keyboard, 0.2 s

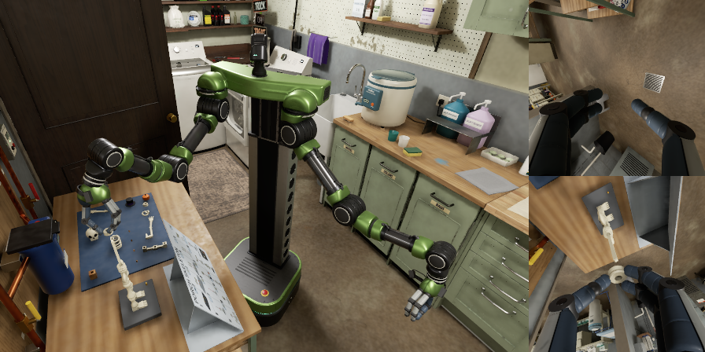R -478 667 691, 22 91 -34, 97 -16 21, 15, tips 0 -17 145, 12 18 147, -12 13 146. L 538 967 603, -46 78 -43, 73 60 32, 40, tips 0 29 146, 12 -28 147, -12 -28 147. Base. Camera 1069, 1 55 83, 100 -2 0

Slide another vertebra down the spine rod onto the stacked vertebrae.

R> d1 f6 s1 x15
